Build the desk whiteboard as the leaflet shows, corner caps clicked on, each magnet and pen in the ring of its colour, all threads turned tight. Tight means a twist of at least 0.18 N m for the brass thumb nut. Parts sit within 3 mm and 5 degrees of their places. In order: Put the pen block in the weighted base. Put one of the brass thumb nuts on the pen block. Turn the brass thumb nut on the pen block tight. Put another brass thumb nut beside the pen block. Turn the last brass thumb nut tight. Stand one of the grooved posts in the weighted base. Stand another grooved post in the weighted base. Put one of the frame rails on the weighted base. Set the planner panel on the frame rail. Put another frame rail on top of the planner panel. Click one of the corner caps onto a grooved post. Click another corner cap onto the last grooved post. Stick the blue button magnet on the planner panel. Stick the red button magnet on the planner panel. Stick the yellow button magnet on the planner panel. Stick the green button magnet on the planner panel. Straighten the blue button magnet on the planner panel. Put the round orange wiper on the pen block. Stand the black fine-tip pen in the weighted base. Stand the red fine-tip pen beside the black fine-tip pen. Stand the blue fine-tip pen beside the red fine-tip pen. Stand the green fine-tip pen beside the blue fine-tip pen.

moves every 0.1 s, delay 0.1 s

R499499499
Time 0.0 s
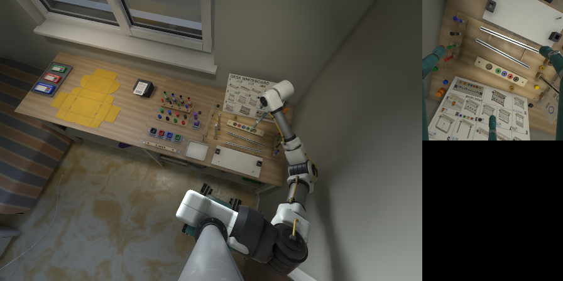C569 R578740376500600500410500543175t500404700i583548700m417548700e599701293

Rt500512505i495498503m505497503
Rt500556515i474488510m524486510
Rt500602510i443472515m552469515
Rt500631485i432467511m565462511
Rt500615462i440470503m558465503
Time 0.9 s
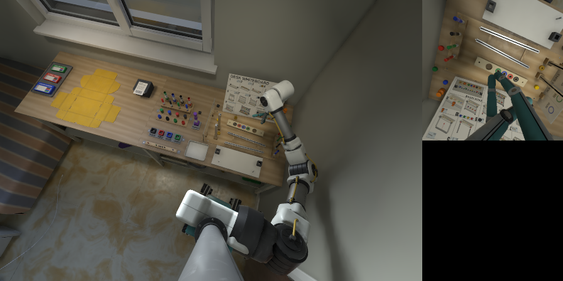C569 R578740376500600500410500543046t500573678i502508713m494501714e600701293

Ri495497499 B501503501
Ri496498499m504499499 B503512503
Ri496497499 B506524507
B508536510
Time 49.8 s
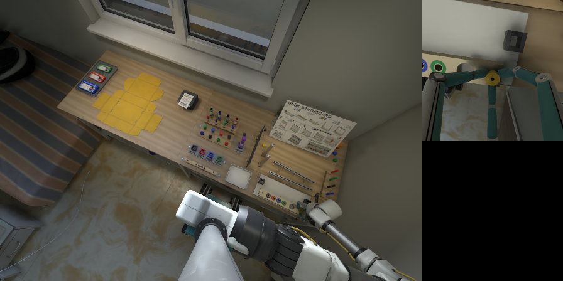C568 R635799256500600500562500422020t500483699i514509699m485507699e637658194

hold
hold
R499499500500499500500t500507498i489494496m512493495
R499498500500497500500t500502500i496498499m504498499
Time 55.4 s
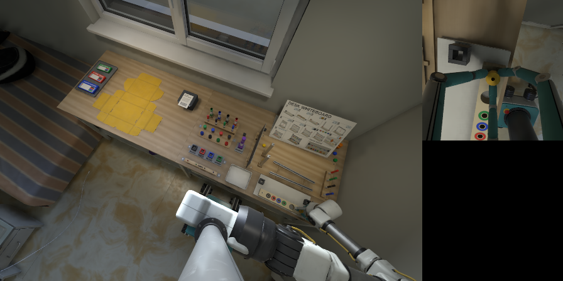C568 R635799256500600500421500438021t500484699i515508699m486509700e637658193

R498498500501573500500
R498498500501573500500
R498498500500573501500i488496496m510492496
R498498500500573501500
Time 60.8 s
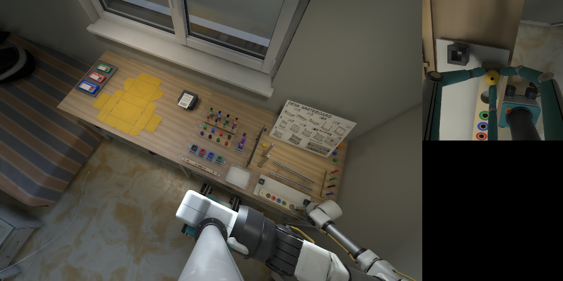C568 R635799256500600500434500425032t500478699i519511700m481511699e637658193

R499499500500431500500
R498499499500451500500
R499499500500474500500
hold
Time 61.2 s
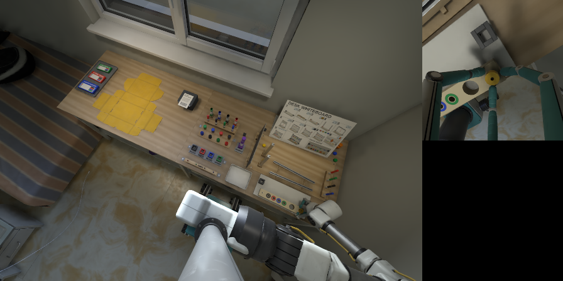C568 R635799256500600501508500400032t500478699i519511700m481511699e637658193

hold
hold
Rt500502500i497498500m502499500
Rt500504500i496497500m503498500
Rt500504500i496497500m503498500
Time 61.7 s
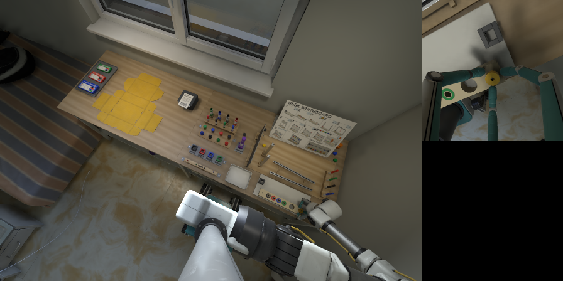C568 R635799256500600501515501401029t500479699i518510700m481511699e637658193

Rt500504500i496497500m503498500
Rt500505500i495497500m503498500
Rt500499500i499500500m504498500
Rt500504499i494497498m505497499
Rt500508497i489493495m510494496
R498499500500501500500t500509497
R498498500500511500500
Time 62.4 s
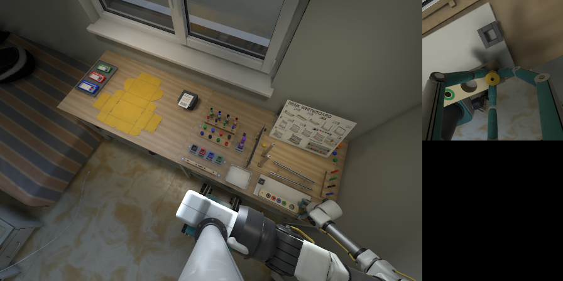C568 R635799256500600501515501401021t500483699i514508700m485509699e637658193

R498498499500524500500
R498498499500543500500
R499498499500558500500i488495496m508494497
R499498500500568500500
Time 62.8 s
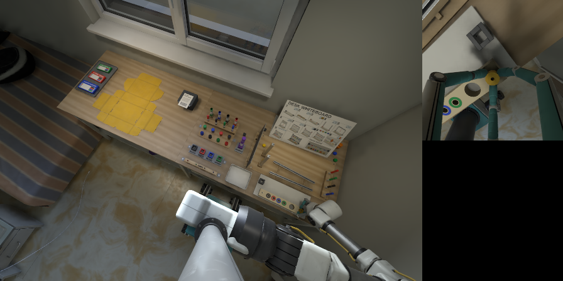C568 R635799256500600501483501402021t500483699i515507700m486510699e637658193

R499498500500572500500
R498498500500573500500
R498498500500573500500
R498498500500573500500
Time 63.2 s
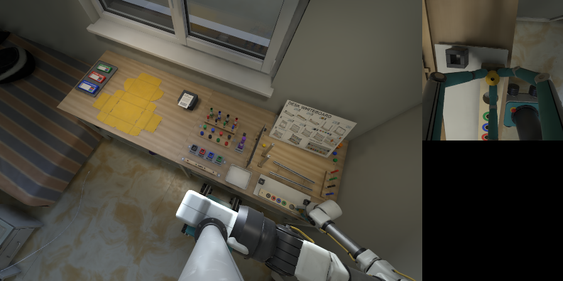C568 R635799256500600500415500447021t500483699i515508700m486510699e637659193

R499498500501573500500
R499498500501573500500m507493497
R499498500501573500500
R499498500500573500500
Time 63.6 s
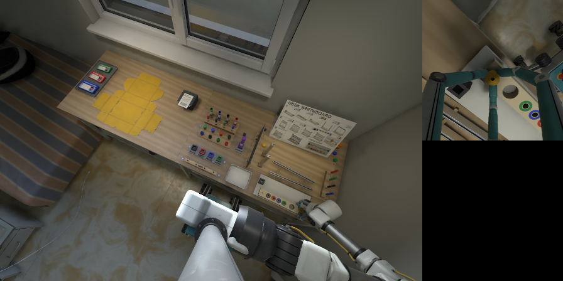C568 R635799256500600501408500540021t500483699i515508700m485509699e637659193

R499498500500573501500
R499498500500573501500t500508497i486494495m509492496
R499499500501573500500t500509497m510491496
R499498500500574500500
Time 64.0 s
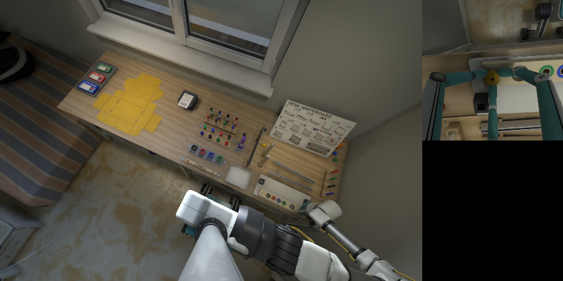C568 R634799256500600500460500592021t500483699i514508700m485509699e637659193

R499498500500574500500
R499498499500573500500t500510497i484493494m511491495
R499498499500573500500t500511497m512491495
R499498499500573500500
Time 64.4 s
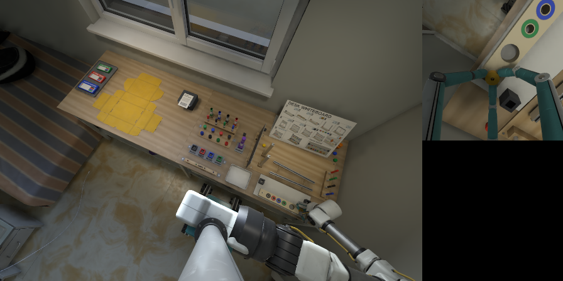C568 R634799256500600500544500590021t500483699i514508699m486509699e637659193

R499498499501573500500i484492494
R499498499501573500500t500509497i485493495m510492496
R499498499501573500500t500511497i484493494m512491495
R499498499500573500500
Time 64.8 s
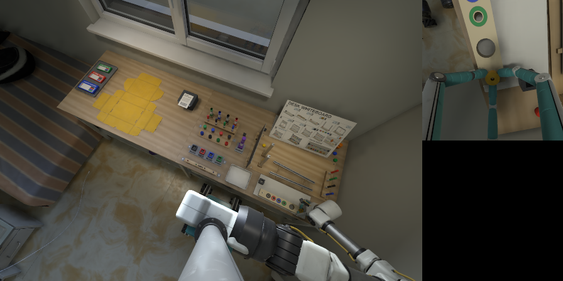C568 R635799256500600501597500526021t500483699i514508699m486509699e637659193

R499498499500573500500t500507498i488495496m507493497
R499499499500574500500
R498499499500570500500m507494497
R498498499500550500500i489496496
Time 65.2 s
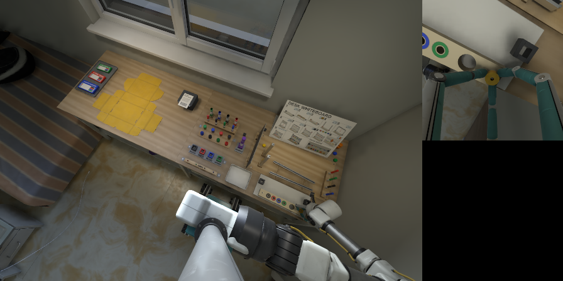C568 R635799256500600500582500443021t500483699i514508699m485508699e637659193

hold
hold
hold
hold
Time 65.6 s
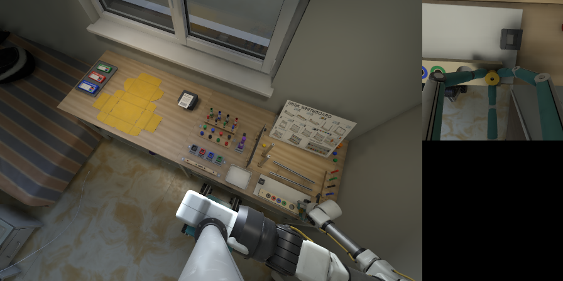C568 R635799256500600500560500420021t500483699i514508699m485508699e637659193

Rt500506498i492496497m506496498
R498498500500498500500t500502499i497499499m502499499
R498498500500489500500t500499500i501500500m499500500
R498498500500476500500t500499500i501501500m499500500
R499499500500458500500t500498500i501501500m498501500
R499499500500442500500t500498500i502501500m498501500
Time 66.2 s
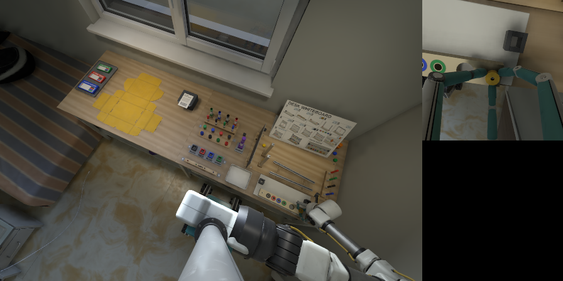C568 R635799256500600500572500431025t500481699i516509700m483509699e637659193

R499499499500432500500t500497500m498502500
R498499499500428500500t500498500i503502500
R498498499500427500500
R498498500500427499500
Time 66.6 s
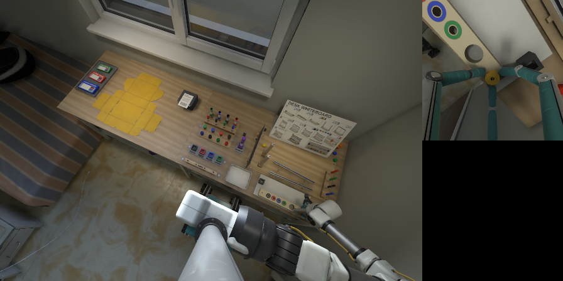C568 R635799256500600500599500512031t500478699i519511700m481511699e637659193

R499499500500427499500
R499499499500427499500m499501500
R499499499500427500500
R499499499499427500500
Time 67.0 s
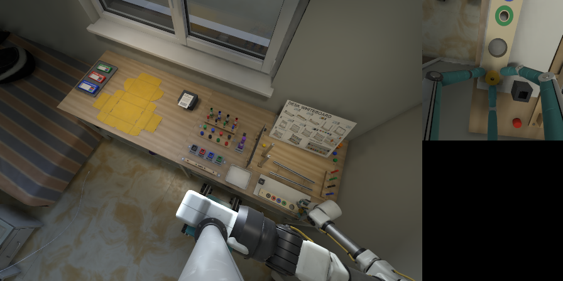C568 R635799256500600501564499577032t500478699i519511700m481511699e637659193

R499499500499427500500
R499499500500427499500
R498498500500427499500
R498498499500427499500
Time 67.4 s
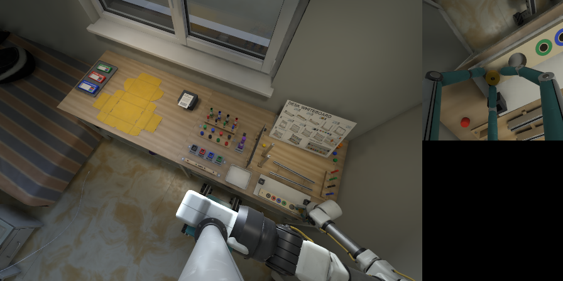C568 R635799256500600501484499599032t500478699i519511700m480511699e637659193

R498498499500427499500
R499499500500427500500
R499499500499427500500
R499499500499427499500
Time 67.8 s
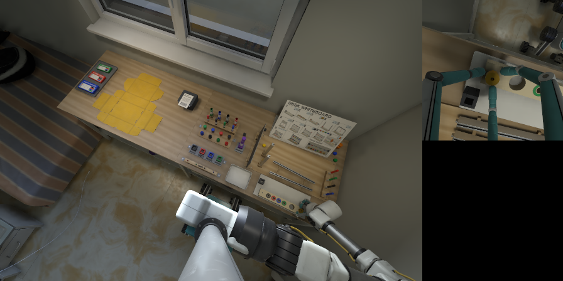C568 R635799256500600501410500543032t500478699i519511700m480511699e637659193

R499499500500427499500
R498499500500427499500
R499499500500427500500
R499498500500427500500
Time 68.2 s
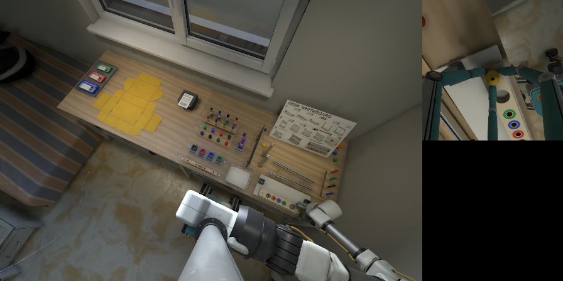C568 R635799256500600500405501469032t500478699i519511700m480511699e637659193

R499498500500427500500
R498499499500427499500
R498499499500427499500
R498499499500431499500
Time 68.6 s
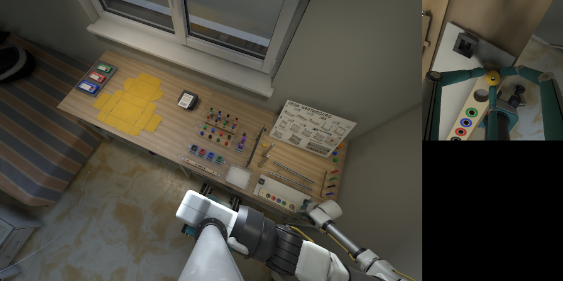C568 R635799256500600501461501408032t500478699i519511700m480511699e637659193

R499499499500451500500
R499499499500474500500
hold
hold
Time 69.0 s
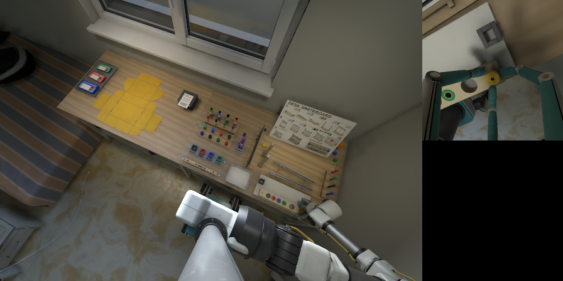C568 R635799256500600501514501401032t500478699i519511700m480511699e637659193

hold
Rt500502500i497498499m502499500
Rt500504500i495497499m504498500
Ri496497500
Rt500504500i497498500m504498500
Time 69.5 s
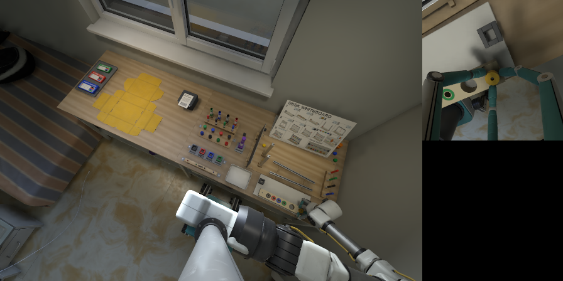C568 R635799256500600501514501401025t500481699i516509699m483510699e637659193

Rt500499500i497498500m504498500
Ri500501500m504498500
Rt500504499i495497499m504497499
Rt500509497i490494496m509494496
R499499500500502500500t500507498i491495497m507496497
R499499500500511500500t500507498i491495496m509495496
R498498500500524500500m510495496
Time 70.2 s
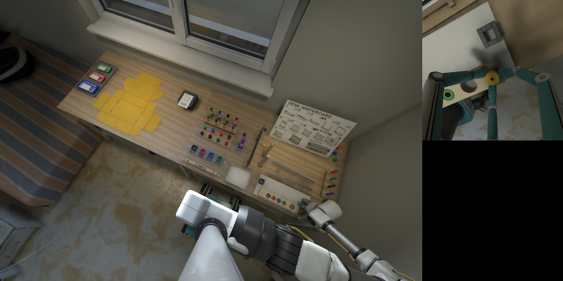C568 R635799256500600501511501401021t500483699i514508699m485509699e637659193

R498498500500543500500i490495497
R499498500500558500500m509494497
R499498500500568500500t500507498m508493497
R499498500500572500500i488495496
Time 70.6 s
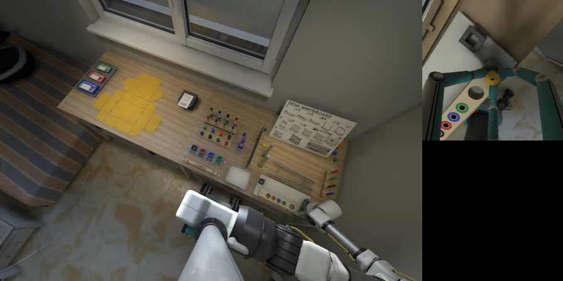C568 R635799256500600500463500407021t500483699i515508699m486509699e637659193

R499499500500573500500m509493496
R499499500500573500500
R499498500500573500500
R499498500500573500500
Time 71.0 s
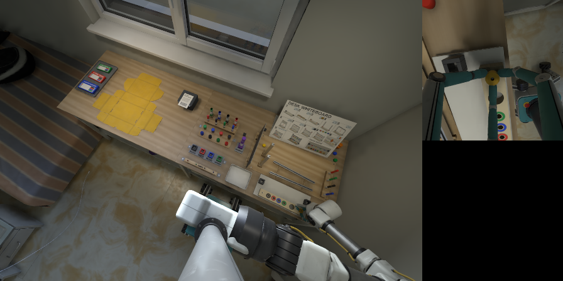C568 R635799256500600500406500467021t500483699i514508699m486509699e637659193

R499498500500573500500t500508498i488494496m511493496
R499499500501573500500i487494496m511492496
R499499499501573500500t500509497i485493494m513491495
R499498499501573500500
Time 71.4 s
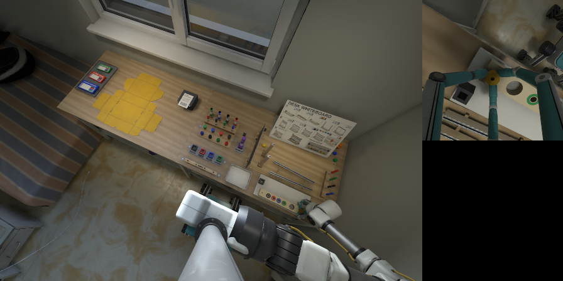C568 R635799256500600500413500550021t500483699i514509699m486509699e637659193

R499498500500573500500t500510497i484493494
R499498500500574500500m513490495
R499498500500574501500
R499498499501573500500
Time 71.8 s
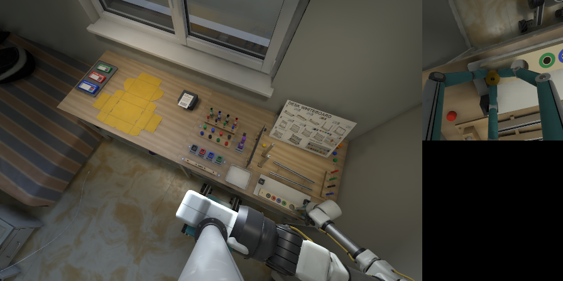C568 R635799256501600500482500598020t500484698i514509699m486509699e637659193

R499499499501573500500
R499498499500573500500
R499498500500573501500
R499498500500573501500
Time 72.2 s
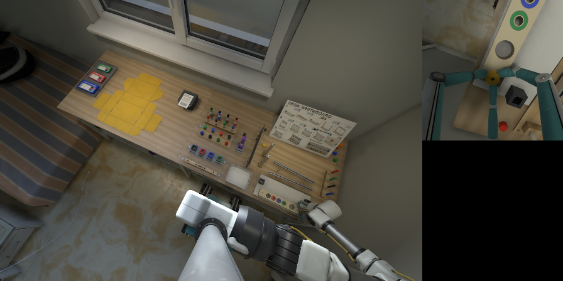C568 R635799256500600500563499578020t500483698i514509699m486509699e637659193

R499499499500573500500
R499499499500574500500
R498498499500574500500
R498498499501573500500
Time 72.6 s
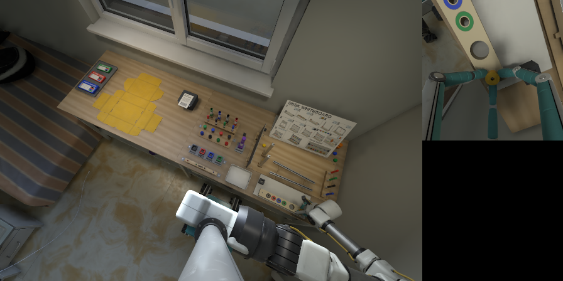C568 R635799256500600500600500503020t500483699i514508699m486509699e637659193

R498498499501573500500
R499499499500569500500
R499498500500549500500
R499498500500526500500i484494494m513492495
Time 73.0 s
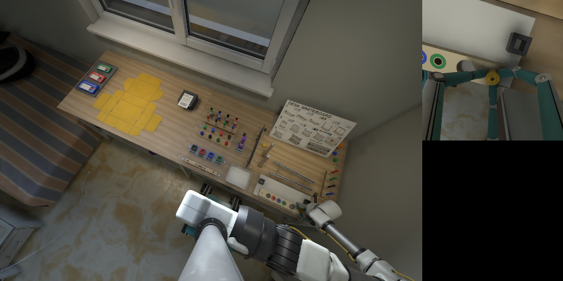C568 R635799256500600500569500428020t500483699i514508699m486509699e637659193

hold
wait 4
Rt500505499i492497498m507496498
R498498499500498500500t500501500i500500501m501500500
R498498499500489500500t500499500i501501500m499500500
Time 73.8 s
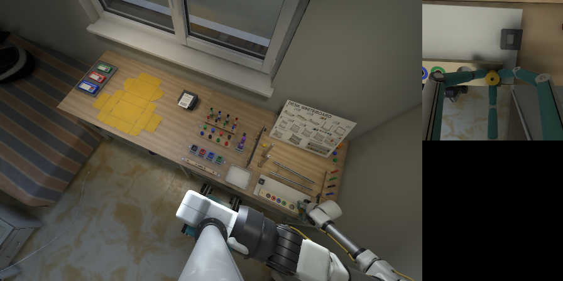C568 R635799256500600501559500419021t500483699i514509699m485509699e637659193

R498499499500477500500t500498500i501501500m499501500
R499499500500459499500i501501499m498501499
R499499500500444499500t500498500i502501500
R498499500500434499500
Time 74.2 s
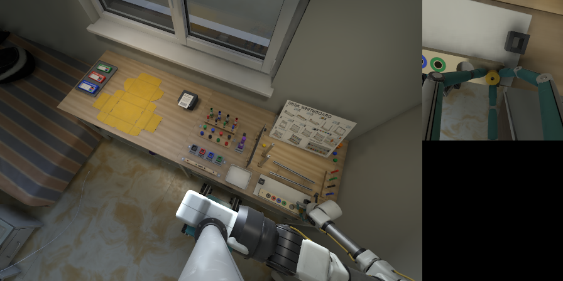C568 R635799256500600501576500435025t500481699i515511699m484510699e637659193

R498499500500431500500i502501500m499501501
R498499500499430500500t500499500i502500500m498501501
R499499499499430499500t500499500i502500500
R499499499500429499500
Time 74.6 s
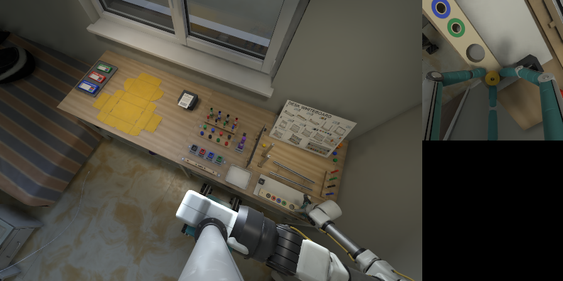C568 R635799256500600501600500508029t500479699i518511699m482511699e637659193

R498499499500429500500t500499500
R499498499500429500500
R499498499499430500500
R499498500500430499500
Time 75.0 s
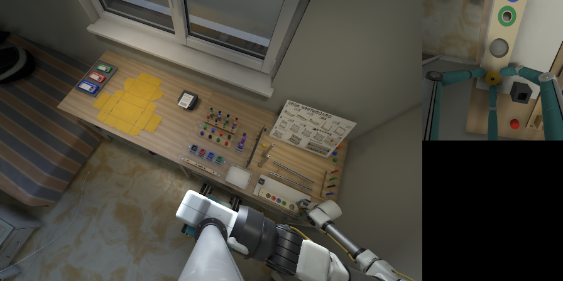C568 R635799256500600501561499579031t500478699i519511699m481511699e637659193

R498499500500430499500
R498499500500430499500
R499499500499430499500
R499499500499429499500
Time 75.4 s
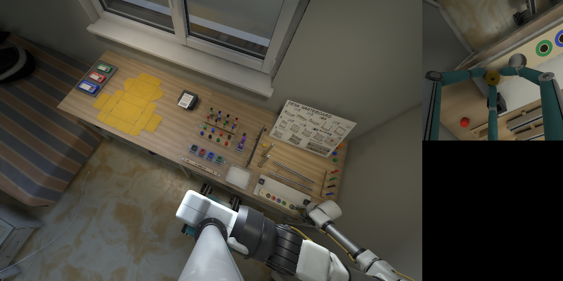C568 R635799256500600501483499599031t500478699i519511699m481511699e637659193

R499499500500429500500
R498499500500429500500
R499498499500430500500
R498498499500430499500
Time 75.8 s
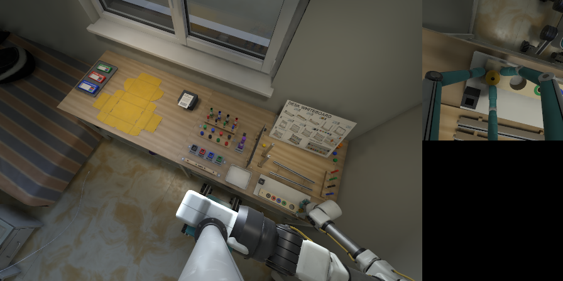C568 R635799256500600501416500554031t500478699i519511699m481511699e637659193

R499499499500430499500
R498499499500429499500
R499499500499433499500
R499499500499453499500
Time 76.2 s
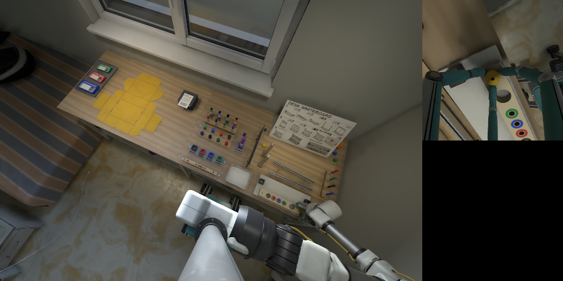C568 R635799256500600501403500475031t500478699i519511699m481511699e637659193

R499499500500475500500
hold
hold
hold
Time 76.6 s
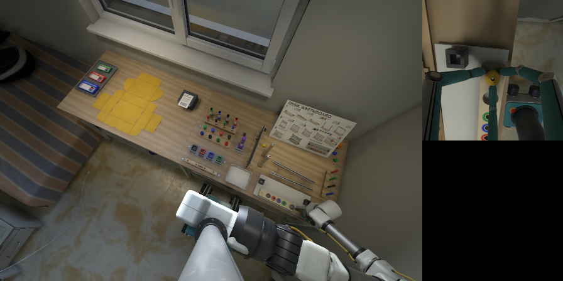C568 R635799256500600501422500437031t500478699i519511699m481511699e637659193

Rt500502500i498498500m502498500
Rt500504500i496497500m504497500
hold
Rt500504500i496498500m504498500
Rt500504501i499500500m501500500
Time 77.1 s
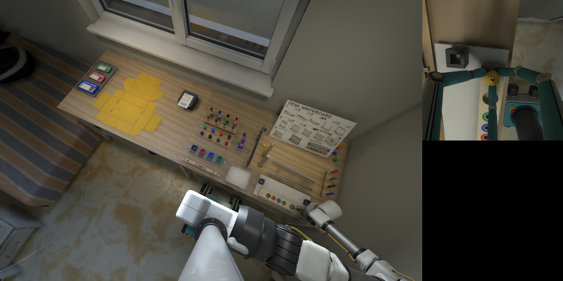C568 R635799256500600501422500437025t500481699i516509699m484509700e637659193

Rt500500501
Rt500503499i494496498m507496498
Rt500507497i488493496m513493496
R498499500500502500500t500511496i484491494m516490494
R498498500500511500500
R498498500500524500500t500510496m515492494
R498498500500541500500
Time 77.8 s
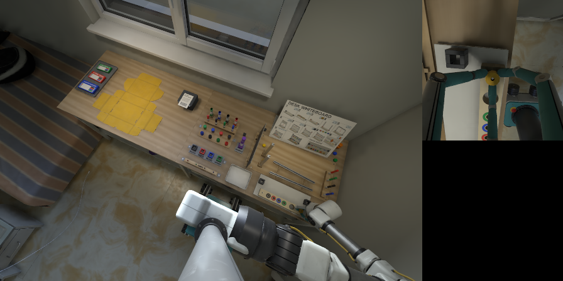C568 R635799256500600501420500440021t500484699i514508699m485508700e637659193

R499498499500556500500t500508497i487494495m512492495
R499498499500565500500t500506498i489496496m509493496
R499498499500568500500
R499498499500569500500
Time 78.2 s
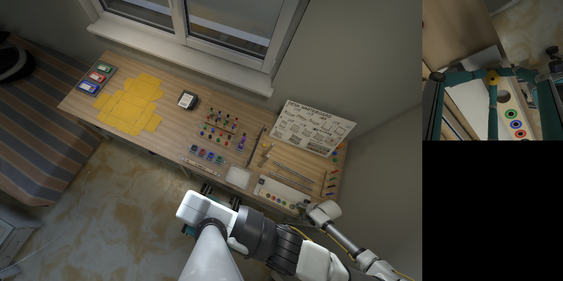C568 R635799256500600501400500503021t500483699i515507699m486509699e637659193

R499498500500569500500
R499498500500570500500
R499498500500570500500
R499498500500570500500
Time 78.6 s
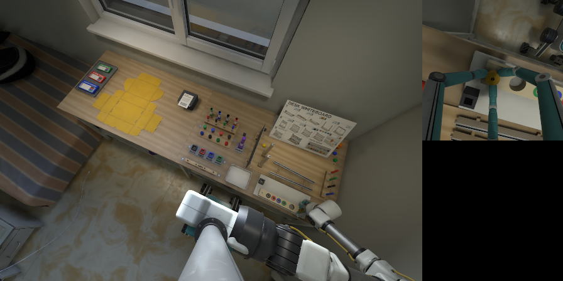C568 R635799256500600500426500568021t500483699i515508699m486509699e637659193

R499498500501569500500
R499498499501569500500i488496496m508492497
R498498499501566500500
R499498499500547500500
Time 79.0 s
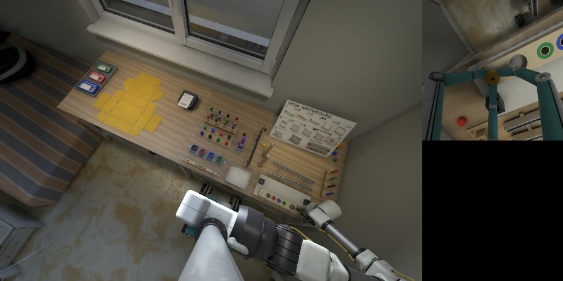C568 R635799256500600501509499600021t500483699i515508699m486509699e637659193

R499498500500525500500
hold
hold
hold
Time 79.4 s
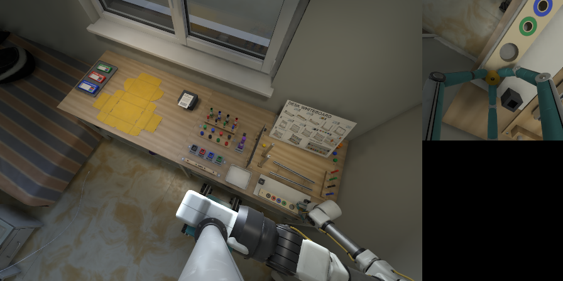C568 R635799256500600500539499592021t500483699i515508699m486508699e637659193

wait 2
R499498499500506500500
R499498499500513500500t500508498i487496496m510492496
R499498499500518500500
R499498499500519500500
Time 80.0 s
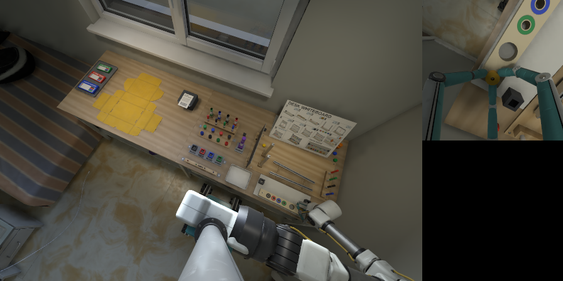C568 R635799256500600501545499589021t500483699i515508699m486508699e637659193

R499498500500519500500i486496496
R499498500500519500500t500510497i484495495m512490495
R498498500500519500500t500511497i482494494m513489495
R498498500500518500500t500512496i481494493m513488494
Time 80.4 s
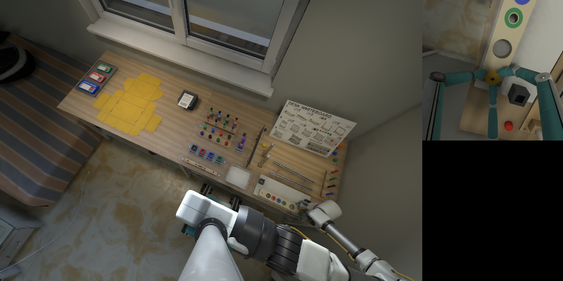C568 R635799256500600500563500577021t500483699i515507699m486509699e637659193

R498498500500513500500
hold
R499498499i482494494m514489494
hold
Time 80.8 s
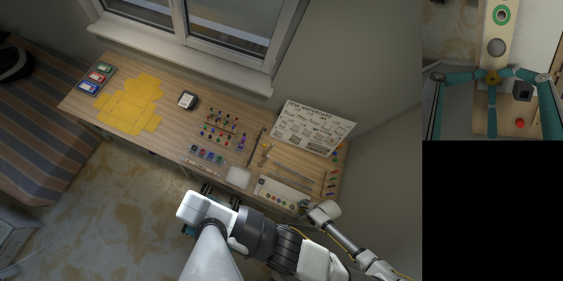C568 R635799256500600500575500566020t500483699i514508699m485508699e637660193

hold
hold
R499498499500507500500
R499498499500513500500
R499498499500518500500i483493494m515490494
